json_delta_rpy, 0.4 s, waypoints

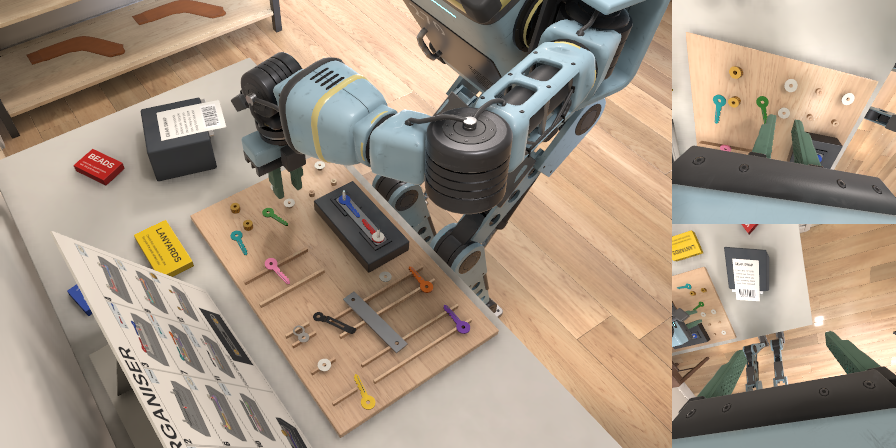R 438 -249 339, 0 0 -100, 0 -100 0, 110. L 489 68 65, 0 1 -100, -100 0 0, 23. Base. Camera 800 732 860, -33 -54 -78, -84 55 -3

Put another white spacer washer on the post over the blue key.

{"right": {"position": {"x": 0.1, "y": 0.1, "z": -0.1}}, "left": {"position": {"x": 0.2, "y": -1.2, "z": -32.2}}, "base": {"forward": 0.1, "left": 0.0, "turn_left": 0.0}}
